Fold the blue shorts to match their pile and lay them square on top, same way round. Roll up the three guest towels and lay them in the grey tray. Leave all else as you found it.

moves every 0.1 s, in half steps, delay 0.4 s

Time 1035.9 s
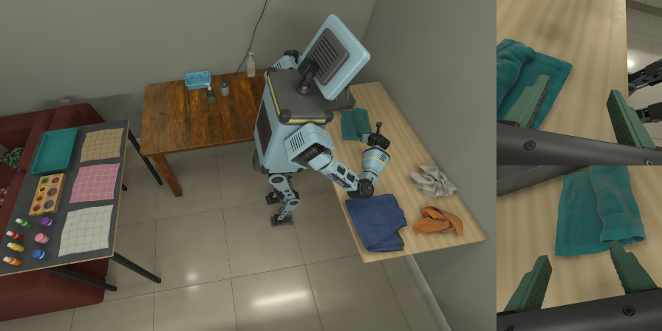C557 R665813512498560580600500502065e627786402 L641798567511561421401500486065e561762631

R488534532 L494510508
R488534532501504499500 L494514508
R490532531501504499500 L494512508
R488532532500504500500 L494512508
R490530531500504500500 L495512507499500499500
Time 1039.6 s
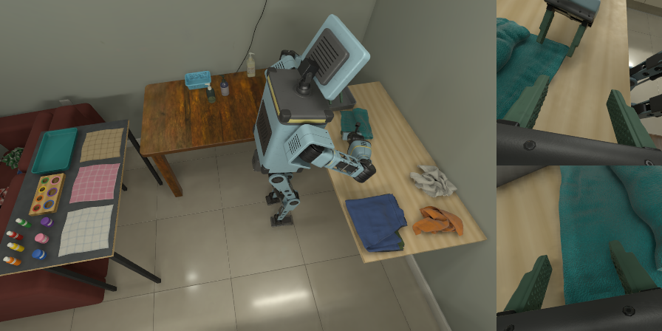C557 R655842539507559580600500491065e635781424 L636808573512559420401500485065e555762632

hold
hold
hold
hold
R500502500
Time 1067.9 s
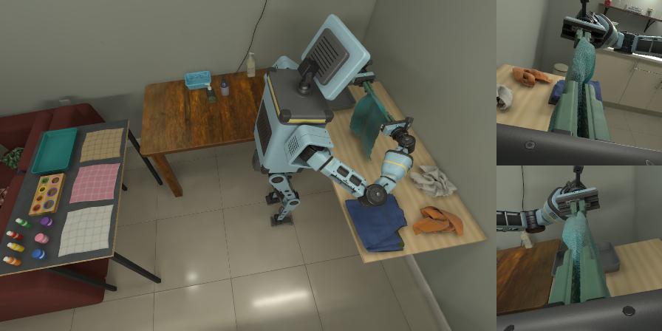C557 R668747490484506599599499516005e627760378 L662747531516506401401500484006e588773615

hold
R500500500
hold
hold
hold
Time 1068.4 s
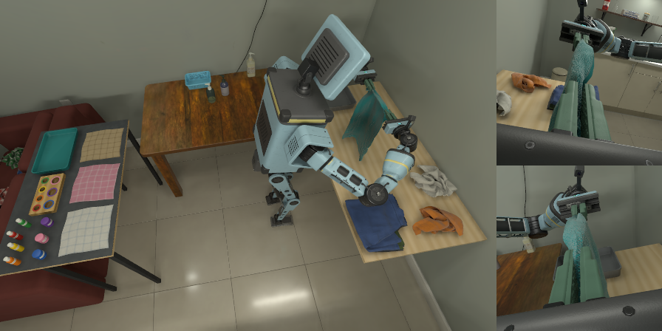C557 R668743490484504599599500516005e628759379 L662744531515504401401500485006e590772615

hold
hold
hold
hold
hold
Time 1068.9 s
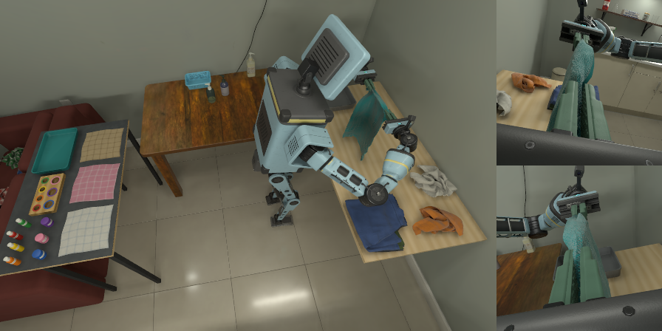C557 R668743490484504599599500516005e628759379 L662744531515504401401500485006e590772615

hold
hold
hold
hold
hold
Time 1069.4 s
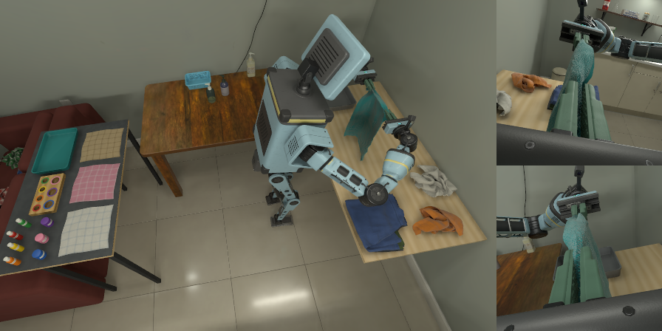C557 R668743490484504599599500516005e628759379 L662744531515504401401500485006e590772615

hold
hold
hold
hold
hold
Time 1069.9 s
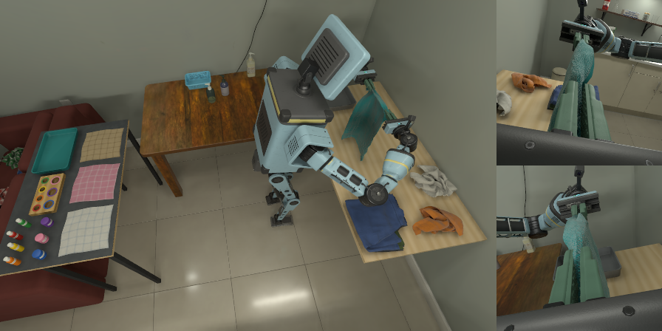C557 R668743490484504599599500516005e628759379 L662744531515504401401500485006e590772615

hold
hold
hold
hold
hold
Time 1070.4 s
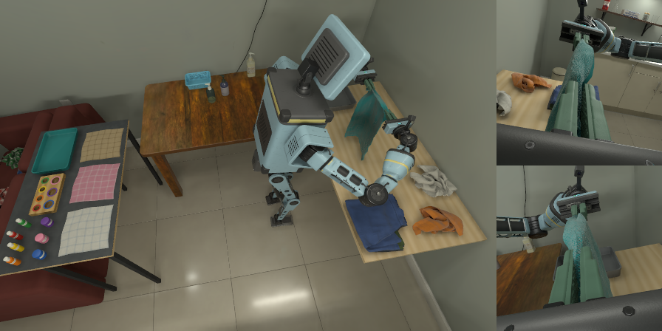C557 R668743490484504599599500516005e628759379 L662744531515504401401500485006e590772615

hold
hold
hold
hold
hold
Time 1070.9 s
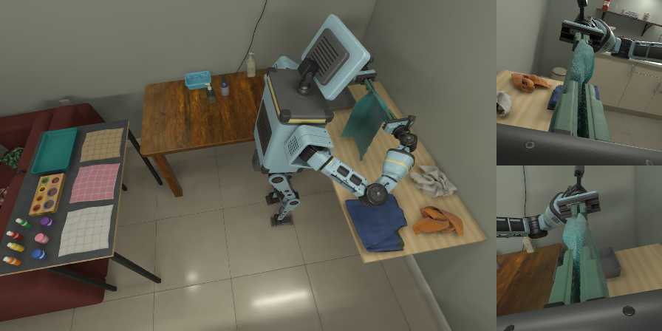C557 R668743490484504599599500516005e628759379 L662744531515504401401500485006e590772615

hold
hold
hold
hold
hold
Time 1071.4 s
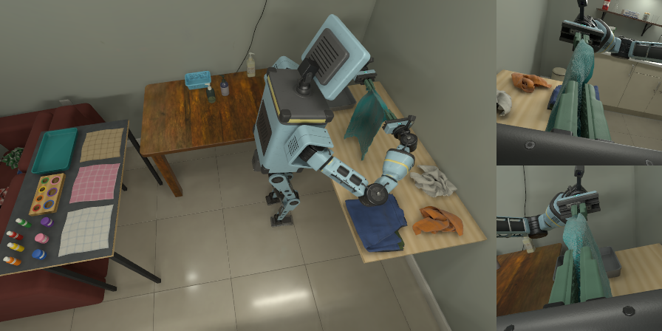C557 R668743490484504599599500516005e628759379 L662744531515504401401500485006e590772615

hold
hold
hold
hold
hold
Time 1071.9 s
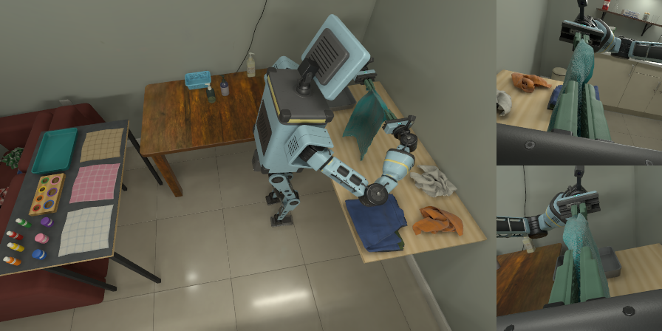C557 R668743490484504599599500516005e628759379 L662744531515504401401500485006e590772615

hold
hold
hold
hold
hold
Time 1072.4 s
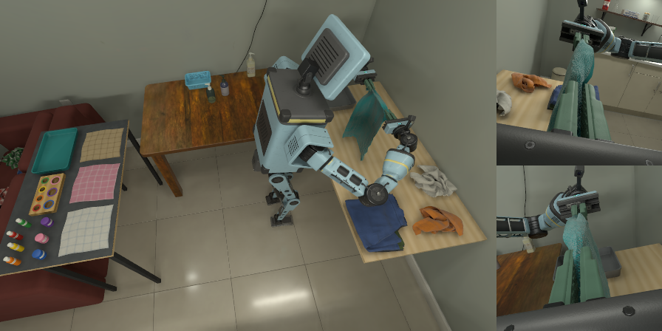C557 R668743490484504599599500516005e628759379 L662744531515504401401500485006e590772615

R500496500500502516500 L499494501495498515500
R501494499498502531500 L499488501492498531500
R500492497498502537500 L499490501491498535500
R500494497498502537500 L500494500491498535500
R500496500499500535500e500486494 L501494501491500535500
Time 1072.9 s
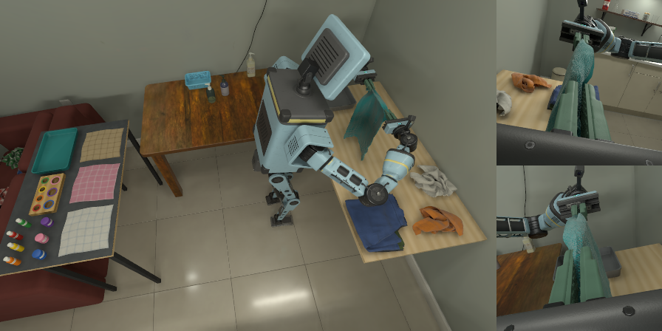C557 R668743490484504599599500516005e628759379 L662744531515504401401500485006e590772615

R500494500499500535500 L500494503492500536500
R501494499498500537500 L499494501492500536500
R499494499498500537500 L499494501491500535500
R499496499498500537500 L500496500491500535500
R500500500498500537500 L500498500491500535500
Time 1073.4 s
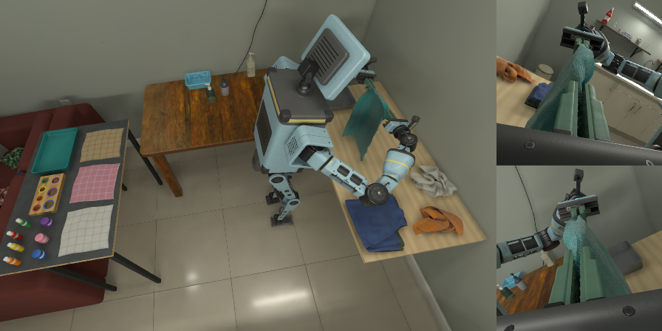C557 R668742490485500599593534514005e628756377 L662742531516500401407465485006e589769617

R501500499498500537500 L500500500491500535500
R501500499498500537500 L501502501494500535500
R500500500496498535500 L500500503494502535500
R500500500496498535500 L499500501494502535500
R500500500495498537500 L500500500494500535500
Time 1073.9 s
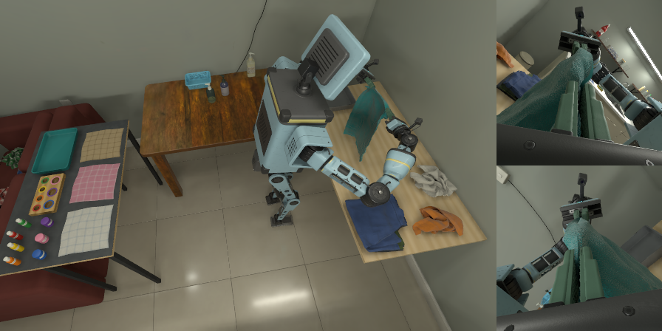C557 R668741490485498599577562513005e628754377 L662741531516498401423438489006e588768618

R499500499495500537500 L500498500494500535500
R499498499494500535500 L500500500495502537500
R500500500494498535500 L500500500495502537500
R501500499496498535500 L500500500495500534500
R500502500496498535500 L500500500495500534500e497482508
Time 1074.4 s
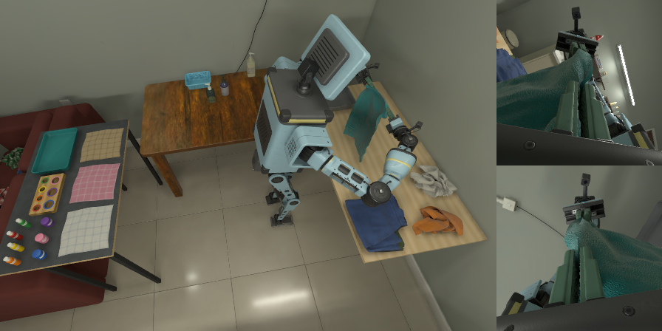C557 R668741490485496599551585511005e628752376 L662741531516496401448415495006e588766619

R500498500495500537500 L499500501494502535500
R500498500495500537500 L500498503494502535500
R500500500495498537500 L501500501495502537500
R500502500494498535500e501482499 L500502500495500537500
R500498500495498534500 L500500500494500535500
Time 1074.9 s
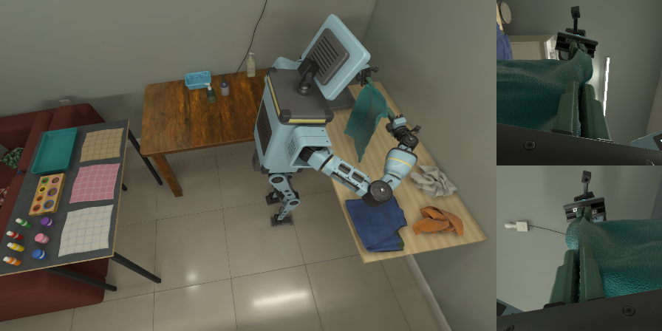C557 R668741490485496599520598507005e628750376 L662741531516497401479402500006e588762621

R499500499496500535500 L499500501494502535500
R500500500495500537500 L500500500495502537500
R500500500495498537500 L500500500495500537500
R501500499494498535500 L500500500495500534500
R500500500495498537500 L499500501494502535500
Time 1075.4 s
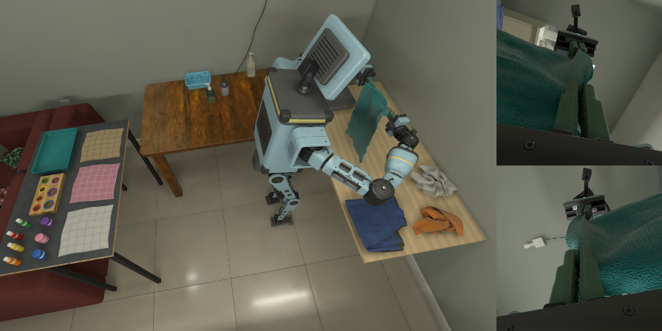C557 R668741490485496599483599501005e628745375 L662741531516496401516402506006e587758622

R500498500495498537500 L500498500495502537500
R500500500495500537500 L500500500495502537500
R499500499495500534500 L500500500494500535500
R499500499497498532500 L500500500494500532500
R500500500497498521500 L500500500496500520500
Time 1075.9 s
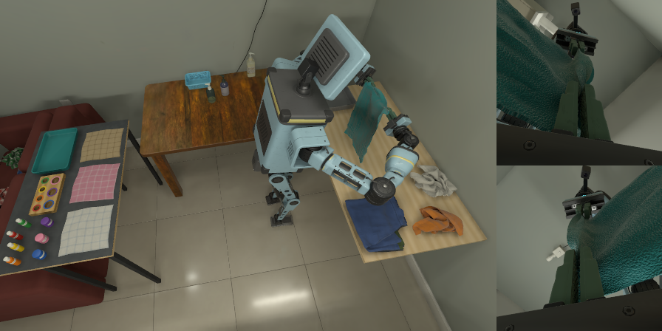C557 R668741490485496599453588496005e628743375 L662741531516496401546412511005e587756623

L501500501
L500500503501500501500
hold
L500500500
hold
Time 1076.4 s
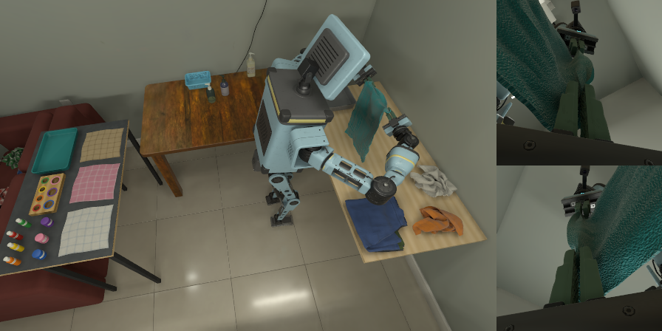C557 R668741490485496599430571492004e628741375 L662741531516496401569429514005e587754623

hold
hold
hold
hold
hold
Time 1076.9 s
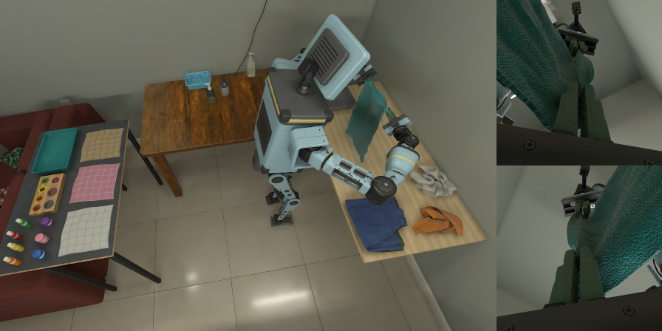C557 R668741490485496599430571492004e628741375 L662741531516497401570430514005e587754624

hold
hold
hold
R501500499498500507500 L501500501498502507500
R504502499498500513500 L503502500498502513500
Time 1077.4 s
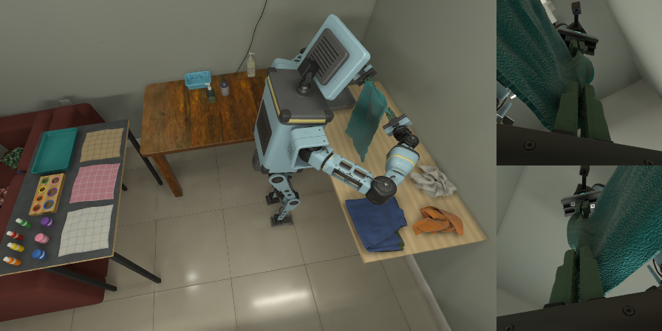C557 R668741490485496599430571492004e628741375 L662741531516497401570429514005e587754624

R506504500498500515500e503490503 L504502499498500515500
R506504500497500518500 L506504500496500517500
R506502500497500518500 L504504502497500518500
R504504502497498518500 L504504502497500518500
R503504500497498518500 L504502502497500518500
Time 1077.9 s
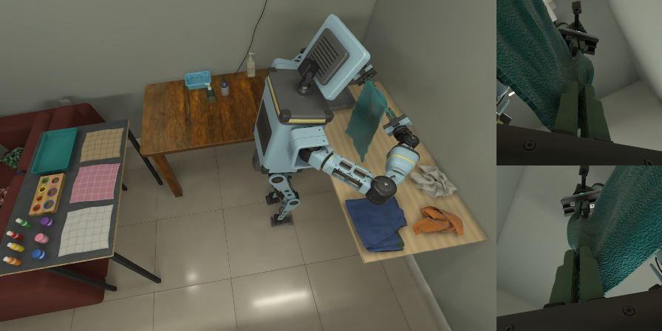C557 R669741490485497599427568491004e628741375 L662741531515497401573433514005e587753623

R506504500497500518500 L506504500497502518500
R506504500497500518500 L506504500497502518500
R506504500496500520500 L506506500496500520500
R506504500497498521500 L505506503496500520500
R506506500497498521500 L505506503497502521500
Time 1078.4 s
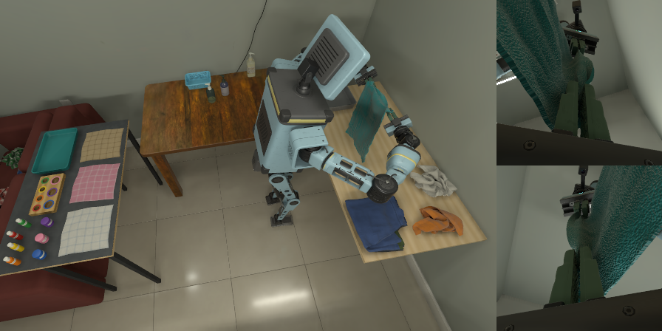C557 R670742490485497599417554489004e629739376 L664742531516497401583446515005e588753623

R507506499497500521500 L506504500497502521500
R507504499497500521500 L506504500497500521500
R506506500496500522500 L506506500497500521500
R506508500496500522500 L507508502496500522500
R506506500497498524500 L507508502496500522500
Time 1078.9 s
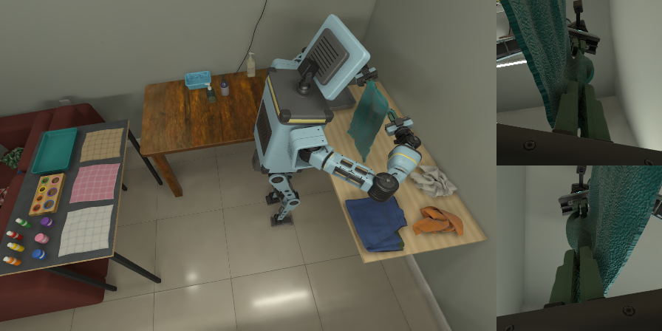C557 R672744491485497599407535487004e630738377 L665744532515497401592465515005e589752622

R506508500497498524500 L507508502496500522500
R507508502497500524500 L507506502497502524500
R508508501497500524500 L507506502497502524500
R507508499496498525500 L506508500496500525500
R507508499496498525500 L506510500496500525500
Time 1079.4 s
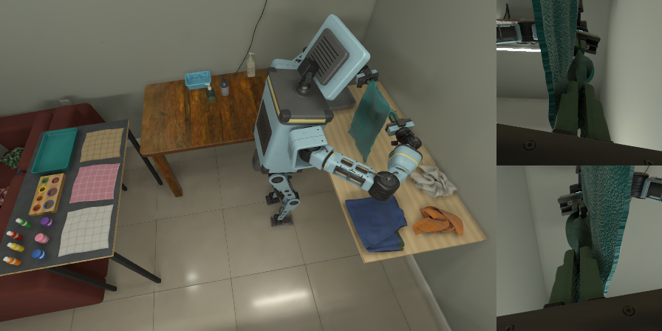C557 R673745491485497599402516486004e631737378 L667745532515496401597483516005e590751622

R507508502496500525500 L507508502496502525500
R507508502496500525500e504490507 L507508502496502525500
R508508501497500527500e505490509 L507508502496500525500
R508508501497498527500 L507508502497500527500
R507512499495498528500 L507512502497502527500
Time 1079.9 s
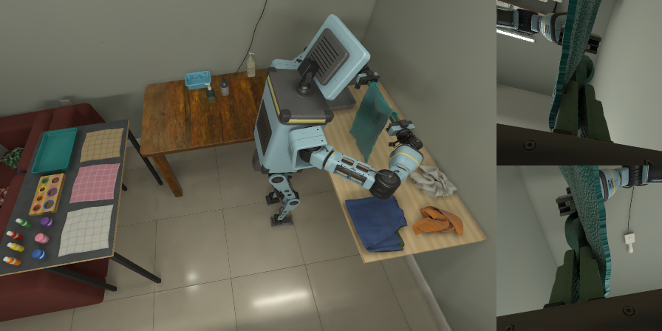C557 R675747491485497599401493484004e632737380 L669747532516496401599507515005e591750621

R507510499495500528500 L510510502495502528500
R508510501497500527500 L510510502495500528500
R510510502497498527500 L508510501497500527500
R510512502495498528500 L510512502495500528500e507490496
R511510501495500528500 L510512502495502528500
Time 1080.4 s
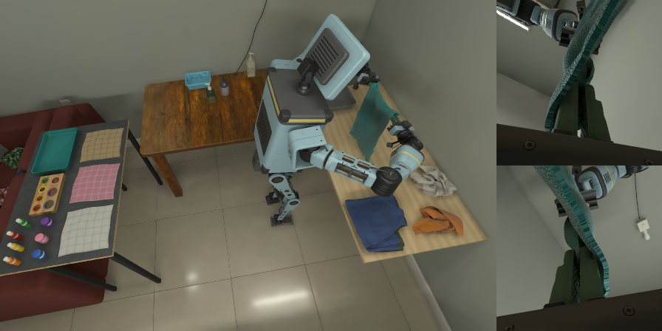C557 R677750491485497599407468484004e633735382 L671750532515496401594531513005e593749620

R510512499497500530500 L510510502495502528500
R511512501497500530500 L510512502495500528500
R510512502494498529500 L510512502495500528500
R510512502494498529500 L511512504497502530500
R511514501497500530500 L511514504497502530490
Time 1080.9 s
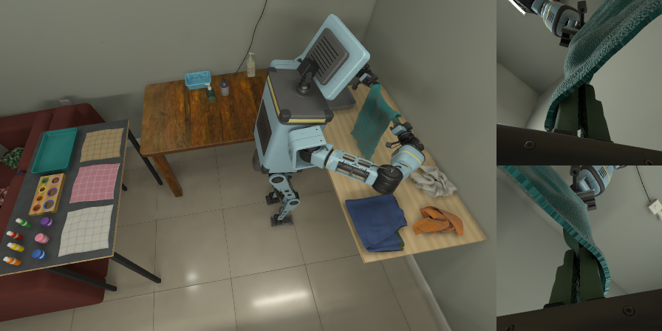C557 R680753492485497599418444486004e635734384 L674753533515496401582556510005e595748619

R511516501497500530500 L513514502495500531500
R511516501495498531500 L511516501495500531500
R510514502495498531500 L510516502495500528500
R508516501497500530500 L508516503497500530500
R507518499497500530500 L507518502495502531500
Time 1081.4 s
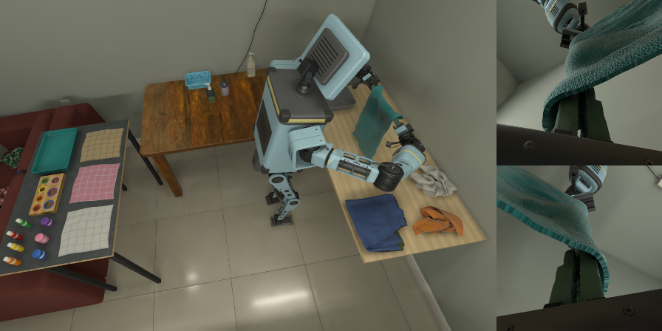C557 R683756492485497599437423488004e637734387 L676756533515497401564576507005e598747617

R508518501495498531500e508496515 L506518500495502531500
R507518502494498529500 L506520500495500531500
R506518500497500530500 L505518503495500531500
R503520500497500530500 L504520502497502530500
R501524499495498528500 L503522500497502527500
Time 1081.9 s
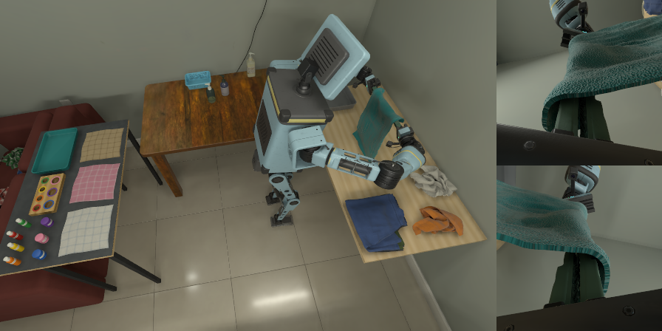C557 R685761492485496599462408491004e638735391 L679761534515496401540592503005e600748615

R500522500496498525500 L500522500497500524500
R500514500498500515500 L497514500498500515500
L499504501
hold
hold
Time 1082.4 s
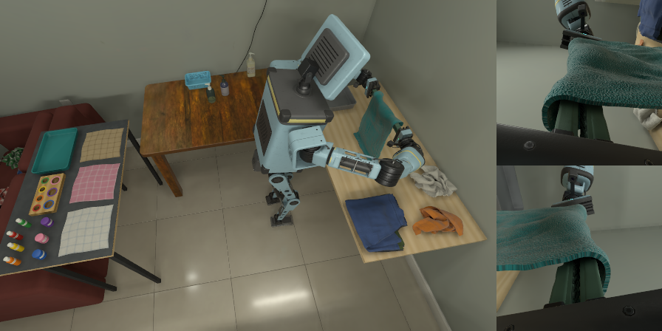C557 R687767493485497599489401495004e640736394 L680766534515497401513599499005e602749613

hold
hold
hold
hold
hold
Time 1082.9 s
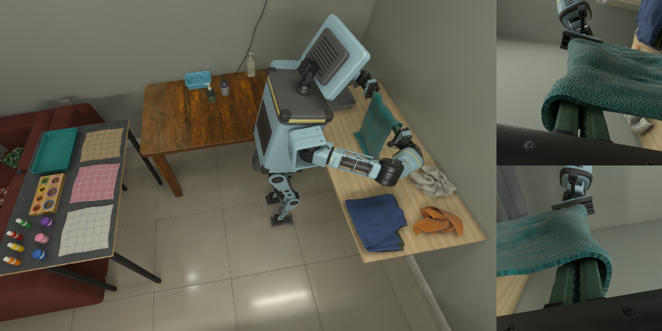C557 R687768493485497599495400496004e640737394 L680768534515497401506600497005e602749613

hold
hold
hold
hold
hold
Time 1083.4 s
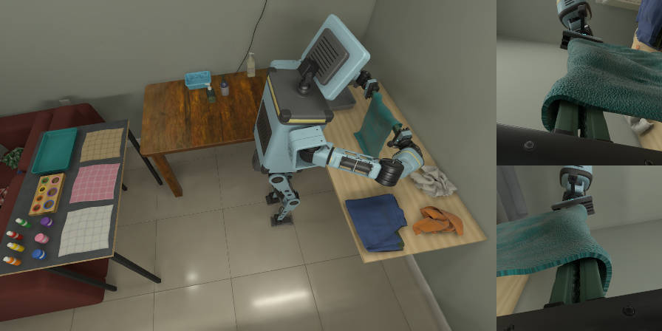C557 R687768493485497599495400496004e640737394 L680768534515497401506600498005e602749613

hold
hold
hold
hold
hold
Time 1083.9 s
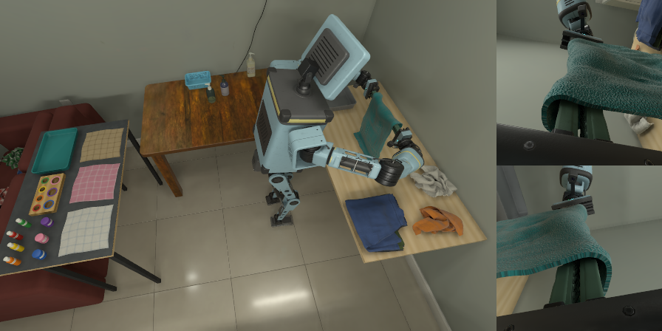C557 R687768493485497599495400496004e640737394 L680768534515497401506600497005e602749613

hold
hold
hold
R504490499499500499500 L504490502
R508480501500500497500 L510482502500500497500
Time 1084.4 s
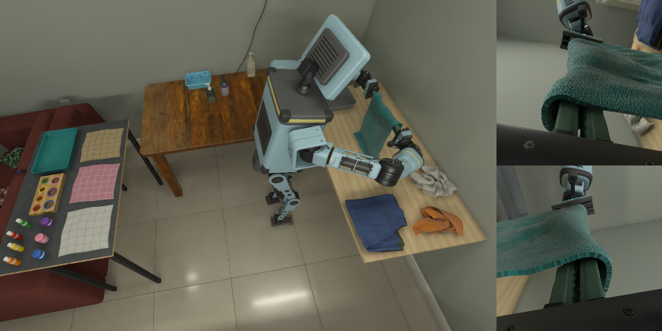C557 R687768493485497599495400496004e640737394 L680768534515497401506600497005e602749613

R513476502502500496500 L513476502
R513480502 L514476504500498497500
R514476501500500497500 L514474504500498497500
R513474502502500496500 L514476504500500497500
R515472502502500496500 L515474502502500496500
